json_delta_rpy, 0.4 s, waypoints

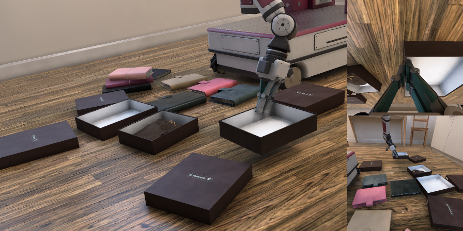R 747 506 106, 44 2 -90, -4 100 0, 2. Camera 1501 1328 522, -45 -82 -35, -85 52 -12

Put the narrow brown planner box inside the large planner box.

{"arm": {"position": {"x": 0.3, "y": 0.0, "z": 20.8}, "rotation": {"roll": -0.2, "pitch": 0.1, "yaw": -0.2}, "grip": 0.00}}
